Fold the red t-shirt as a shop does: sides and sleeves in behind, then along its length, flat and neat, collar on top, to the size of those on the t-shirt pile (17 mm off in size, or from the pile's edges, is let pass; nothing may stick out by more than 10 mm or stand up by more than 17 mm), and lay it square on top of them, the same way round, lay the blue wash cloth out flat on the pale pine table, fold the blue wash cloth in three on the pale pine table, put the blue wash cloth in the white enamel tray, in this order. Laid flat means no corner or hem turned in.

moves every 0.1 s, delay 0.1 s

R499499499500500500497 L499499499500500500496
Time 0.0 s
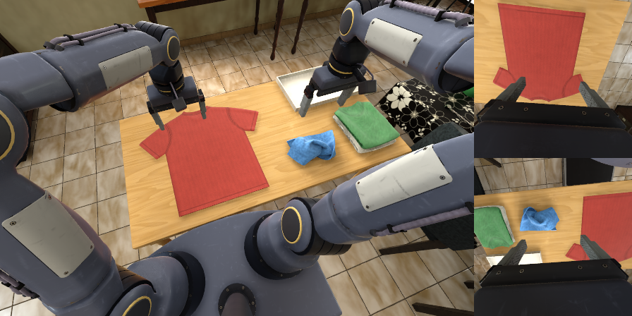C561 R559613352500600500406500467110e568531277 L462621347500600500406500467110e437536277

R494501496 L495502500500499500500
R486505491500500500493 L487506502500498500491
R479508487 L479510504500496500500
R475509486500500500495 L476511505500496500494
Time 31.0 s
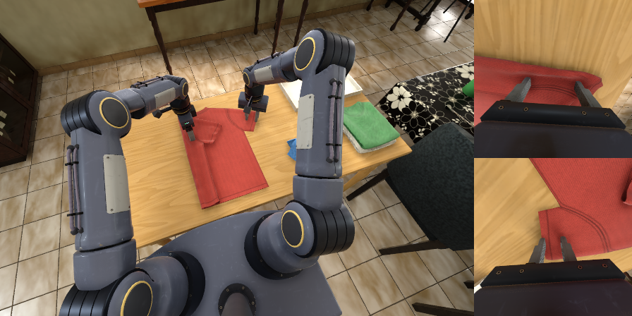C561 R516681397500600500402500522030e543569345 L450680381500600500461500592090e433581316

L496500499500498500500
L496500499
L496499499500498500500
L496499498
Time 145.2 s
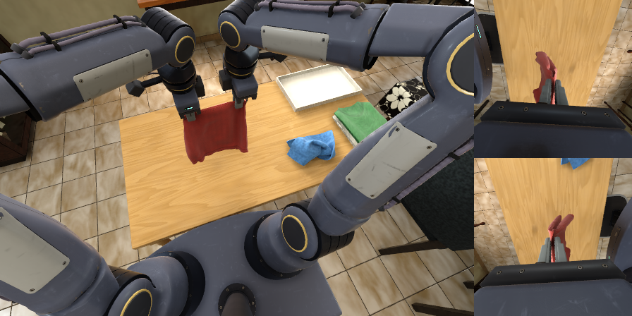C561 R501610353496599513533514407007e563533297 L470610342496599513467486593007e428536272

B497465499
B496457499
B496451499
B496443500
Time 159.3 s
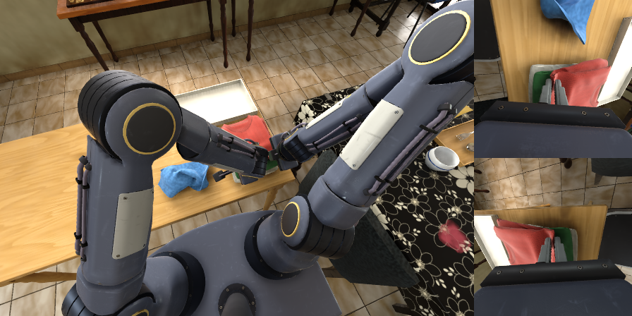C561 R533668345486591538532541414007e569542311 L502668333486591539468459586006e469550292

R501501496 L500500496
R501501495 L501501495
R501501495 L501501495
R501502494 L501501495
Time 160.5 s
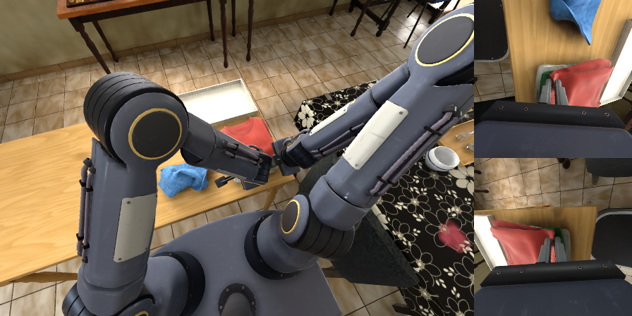C561 R534668341486591538532541415008e572543310 L503668329486591539468459585007e471550291

R501502495 L501502495
hold
L500502497
hold
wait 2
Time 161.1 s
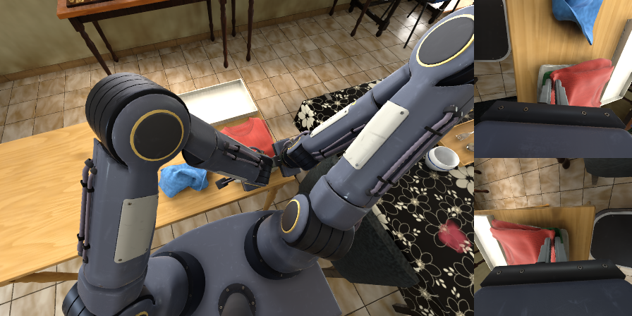C561 R535669340486591539532541415008e572543310 L504668328486591539469459585007e472550290

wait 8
R500500498500500500510 L499500498499500500505
R500498499 L499498499499500500510
R500497499 L499498499
R499497499499500500516 L499498499499500499516
L500498499
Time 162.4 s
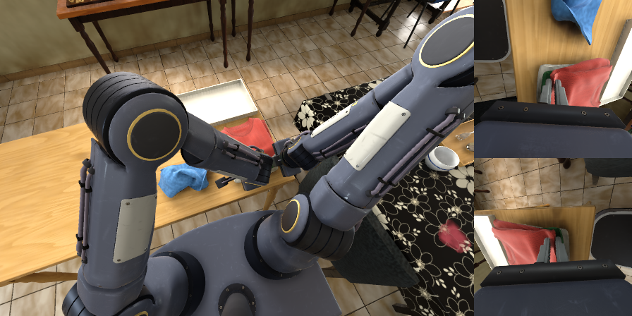C561 R535668340485591539532541415017e572542309 L504668329485591539469459586006e471549290

R500498499500500499506 L500497499500500500510
R500498498
R500497497500500500505 L500498498500500500505
R500498497 L500498497
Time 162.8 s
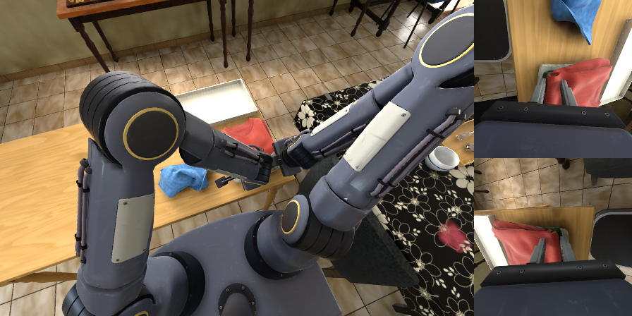C561 R535667340486591538532541415034e571541308 L504667328486591538469459586034e470549290

R500498496500500500505 L500498496500500500504
R501498495 L501498495
R501498494500500500504 L502498494501500500504
R502498493 L502498493
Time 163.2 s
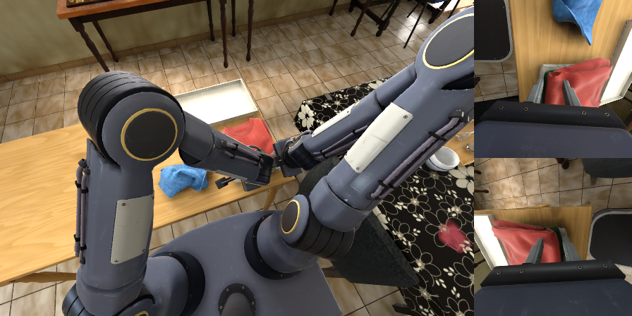C561 R535667339486591538532541414039e571541307 L504666327486591538469460586038e470548290

R502498493 L502498493500500500500
R502497494499500500500 L501497494499500499500
R501496496498500499500 L500495496498500499500
R502493497497500497500 L499492497497500499500
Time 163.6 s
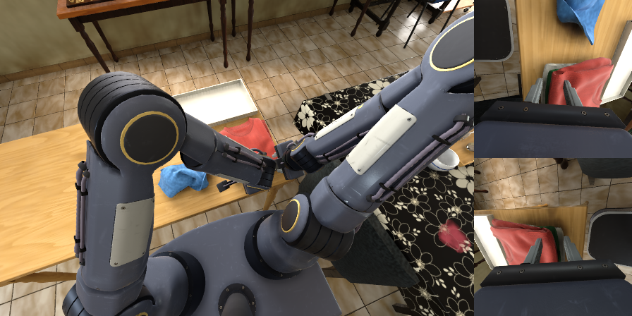C561 R536666336486592538532540414043e572540304 L505666325486591538469460586042e471548288

R500489498496500498503 L499489498496500498503
R499488498496500499500 L499489498496500498500
R499489499 L498490498497500499500
R500490500498501499500 L499491498497500499500
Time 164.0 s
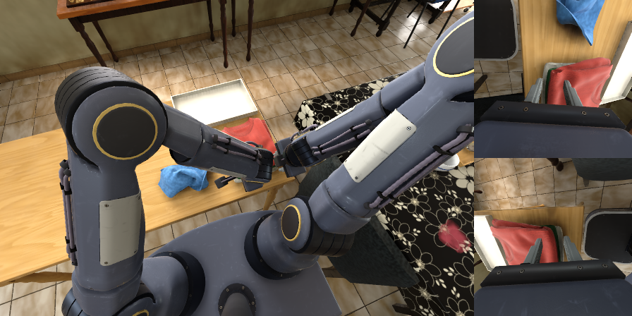C561 R536662336488594533533535412043e566535298 L505662324488594533468465588042e465546289

R501490501497501499500 L499491499497500499500
R500489501497500498500 L497490499497500499500
R499489500496500498500 L496489499496500499500
R498489500495500499500 L496488501496500498500
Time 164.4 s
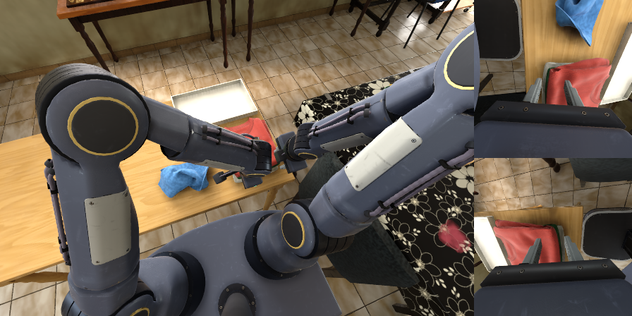C561 R537658337490595530533531411046e565533292 L504658324489595529467469589045e461545289

R498489502495500499500 L495489502496500498500
R498489505496500499500 L494489504496500498500
R497489507496499498500 L493489506496500498500
R496490509496499498500 L492490508496500499500
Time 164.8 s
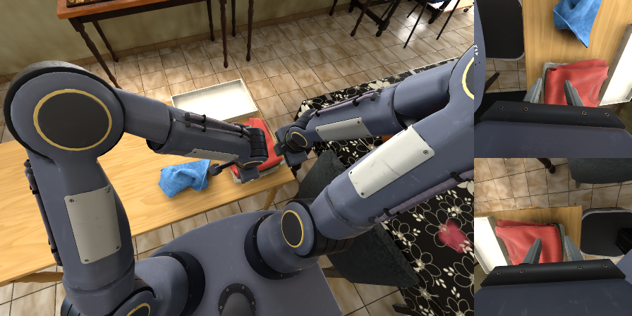C561 R536653339492597523533524409046e566532288 L502653326492597523467476591045e452544290

R496490510496500499500 L491490508496500499500
R496490511495500499500 L490490510496500499500
R496490513495500498500 L489490511496500498500
R495490515496500498500 L489491513496500498500
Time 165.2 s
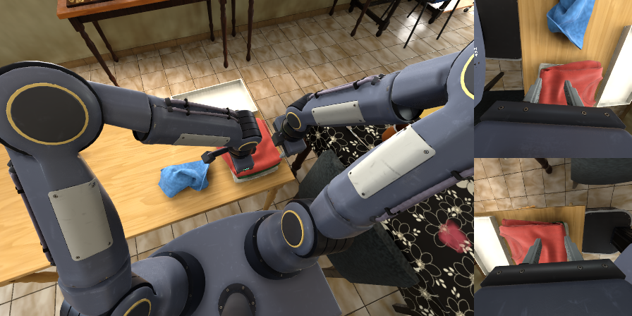C561 R535650343493598517534518408046e566533290 L499650329493598517466481592045e447545291

R495491516497500499500 L488491514496500498500
R495491518496500499500 L487491515496500499500
R494492519496500498500 L486491516496500499500
R493492521496500498500 L485492517496500499500
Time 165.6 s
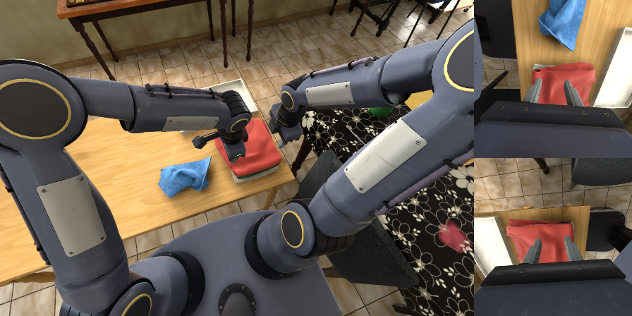C561 R533646350495599511535512407046e565533295 L494646336496599511466488593045e441546293

R494493518497500499500 L486493514496500499500
R497495509 L492496507
hold
R500499498
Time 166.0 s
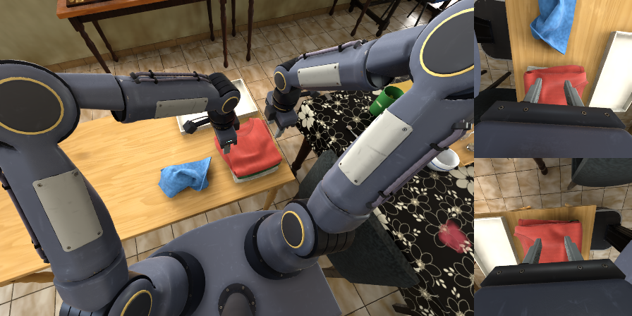C561 R531644357497600506535507407046e563535300 L490644341497600506466493594045e437548294

hold
R500501503500500499500 L497501501
R503504510499500499500 L492504505500500499500
R505507518 L487507509499500499500
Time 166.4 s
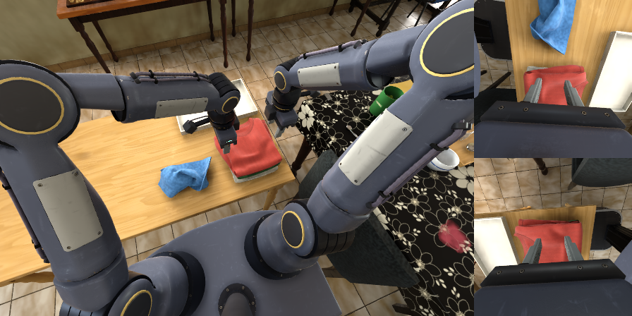C561 R531644357497600507535507407046e563535301 L489644342497600506466493594045e437548295

R507509524499500500500e493507523 L483509511
R507511526499500499500 L481511511499500500503
R507512526499500499500 L481513512498500499500
R507514525498501499503 L481515512498499499505
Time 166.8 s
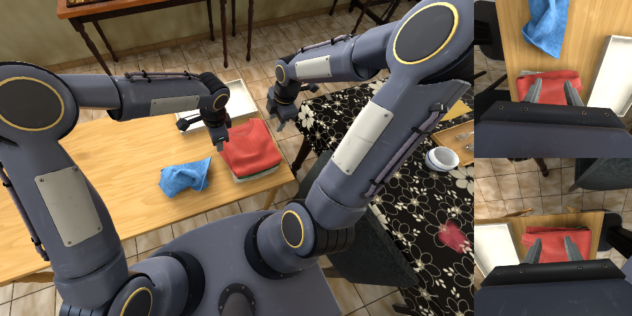C561 R534648366498600505535505406046e560538310 L483648346498600505466495594045e434551297

R506515523498500499500 L483515511498500499500
R505516520498500499504 L486516509
R504517514 L490517506498500499500e493515511
R503517508499500499500 L493518503e495514510
